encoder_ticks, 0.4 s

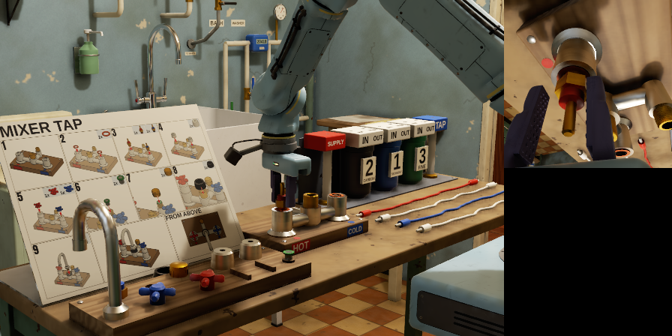R joints -25 42 -23 105 -144 -44 -78, 560 80 73, 0 0 -100, 98 -22 0, 35. Torso joints 536. Base. Camera -325 1041 399, 69 -69 -20, -71 -71 0
1763,2525,1791,3245,408,1547,1161,35,536,0,0,2048

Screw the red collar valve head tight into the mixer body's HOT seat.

1764,2525,1793,3246,409,1552,1158,14,536,0,0,2048
